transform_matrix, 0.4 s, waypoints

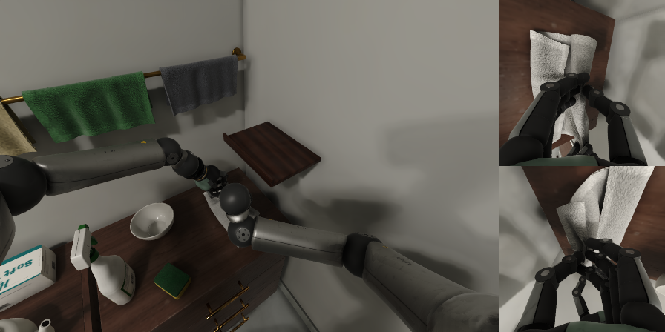R 582 -40 125, 56 -9 -83, -41 84 -36, 0, tips 0 -6 145, 23 15 144, 0 12 149, -23 -6 143. L 692 21 111, 35 -39 -85, 38 -77 51, 1, tips 0 10 146, 23 2 145, 0 -10 148, -23 -16 145. Base. Head -8 42. Camera 139 -11 707, 73 -10 -67, -14 -99 0
right matrix: -0.726 -0.406 0.556 0.582 -0.535 0.840 -0.085 -0.040 -0.433 -0.359 -0.827 0.125; gripper: 0.000; thumb: 0.000 -0.006 0.145; index: 0.023 0.015 0.144; middle: 0.000 0.012 0.149; ring: -0.023 -0.006 0.143
left matrix: 0.858 0.377 0.350 0.692 0.499 -0.771 -0.394 0.021 0.122 0.513 -0.850 0.111; gripper: 0.001; thumb: 0.000 0.010 0.146; index: 0.023 0.002 0.145; middle: 0.000 -0.010 0.148; ring: -0.023 -0.016 0.145
base: 0.000 0.000 0.000
head: -0.140 0.732

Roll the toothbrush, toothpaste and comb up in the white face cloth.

right matrix: -0.728 -0.408 0.551 0.570 -0.534 0.841 -0.083 -0.014 -0.430 -0.355 -0.830 0.120; thumb: 0.000 0.008 0.138; index: 0.023 0.015 0.145; middle: 0.000 -0.004 0.143
left matrix: 0.858 0.378 0.347 0.682 0.499 -0.774 -0.391 0.043 0.121 0.509 -0.852 0.106; gripper: 0.000; thumb: 0.000 0.000 0.142; middle: 0.000 0.001 0.145
